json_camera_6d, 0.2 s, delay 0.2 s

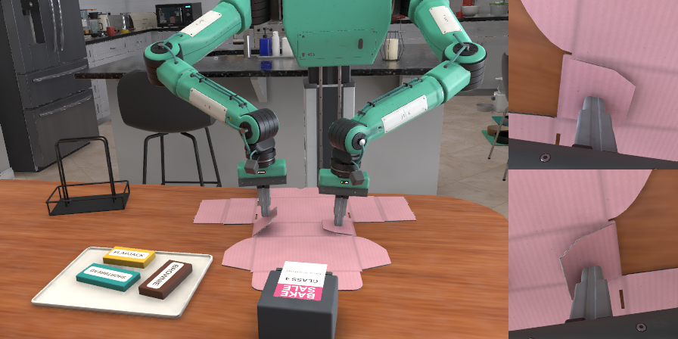R 27 98 1197, 9 94 32, -99 6 8, 0. L 202 121 1195, -5 94 34, -100 -7 5, 0. Base. Camera 542, -5 -94 -33
{"right": {"position": [0.027, 0.098, 1.197], "rotation": [-0.059, 0.330, -0.942, -0.995, 0.062, 0.084], "gripper": 0.000}, "left": {"position": [0.202, 0.121, 1.195], "rotation": [-0.065, 0.338, -0.939, -0.997, -0.066, 0.046], "gripper": 0.000}, "base": [0.000, 0.000, 0.000]}

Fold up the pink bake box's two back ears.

{"right": {"position": [0.039, 0.126, 1.206], "rotation": [-0.060, 0.332, -0.941, -0.987, 0.121, 0.105], "gripper": 0.000}, "left": {"position": [0.212, 0.106, 1.188], "rotation": [-0.066, 0.334, -0.940, -0.997, -0.069, 0.046], "gripper": 0.000}, "base": [0.000, 0.000, 0.000]}
